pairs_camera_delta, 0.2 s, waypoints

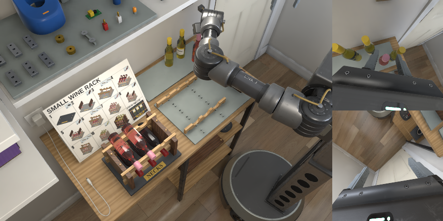R 592 -526 1439, 0 54 84, -99 13 -8, 110. L 170 -403 1425, -13 -15 98, 98 -17 11, 48. Base. Camera 1216, 0 -54 -84

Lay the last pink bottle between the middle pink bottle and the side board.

R: position x=+0 y=+0 z=-1 | L: position x=+0 y=-2 z=+5 rotation rx=+0.1 ry=+0.2 rz=+0.5 | base forward=+0 left=+0 turn_left=+0.0
